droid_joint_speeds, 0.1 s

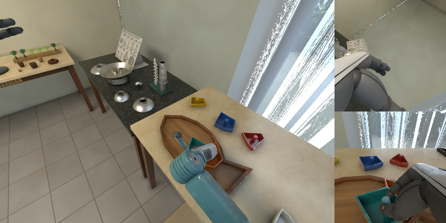R joints 21 -1 -51 99 -37 -98 122, 474 -42 90, 56 23 -79, 38 -93 0, 5, tips 16 32 124, 16 59 125, 7 45 63. L joints -1 43 62 131 94 -61 88, 365 400 529, 54 -83 17, -84 -53 9, 96, tips 15 12 123, 21 -106 124, 4 -106 125. Torso joints 388. Base. Camera 124 17 609, 71 15 -69, 20 -98 0

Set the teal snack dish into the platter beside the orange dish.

[-0.09, 0.06, -0.04, 0.05, -0.07, 0.12, 0.15, 1.00, 0.000, 0.000, 0.000, 0.000, 0.000, 0.000, 0.000, 0.000, 0.000, 0.00, 0.00, -0.01, 0.00, -0.01, 0.00, 0.00, 0.00, 0.000, 0.000, 0.000, 0.000, 0.000, 0.000, 0.000, 0.000, 0.000, 0.000, 0.000, 0.000, 0.00]
